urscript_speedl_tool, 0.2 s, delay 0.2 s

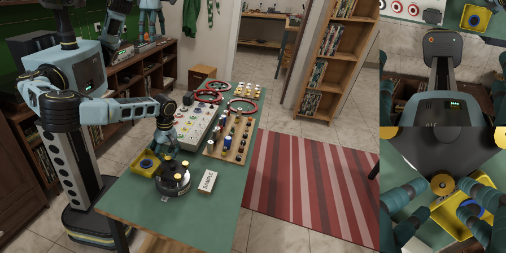R -77 578 657, 0 100 0, -88 0 -48, 30, tips 18 -23 131, 19 23 131, -19 23 131, -19 -22 131. L -130 170 852, 0 100 0, -19 0 -98, 112, tips 19 66 131, 19 -66 131, -19 -66 131, -19 66 131. Base. Camera 680, 2 56 83, 100 -3 0

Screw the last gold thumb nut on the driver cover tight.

speedl(in_tool([0.009, 0.043, 0.001, -0.03, 0.00, -2.24]), a=5) # right
rq_move(187) # right
set_thumb([0.000, 0.000, 0.000]) # right
set_index([0.000, 0.000, 0.000]) # right
set_middle([0.000, 0.000, 0.000]) # right
set_ring([0.000, 0.000, 0.000]) # right
speedl(in_tool([0.000, 0.000, 0.000, 0.00, 0.00, 0.00]), a=5) # left
rq_move(0) # left
set_thumb([0.000, 0.000, 0.000]) # left
set_index([0.000, 0.000, 0.000]) # left
set_middle([0.000, 0.000, 0.000]) # left
set_ring([0.000, 0.000, 0.000]) # left
set_base([0.000, 0.000, 0.00])
